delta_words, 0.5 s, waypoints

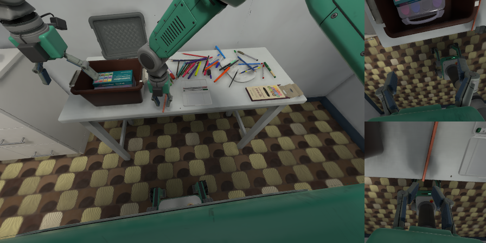R -82 444 377, 0 100 0, 100 0 -6, 32. L -324 273 318, 0 100 0, 99 0 13, 116. Base. Camera 506, 0 84 54, 100 0 0

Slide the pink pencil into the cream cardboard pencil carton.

R left 4 down 24 away 7 close 10 L right 0 tipaway 0
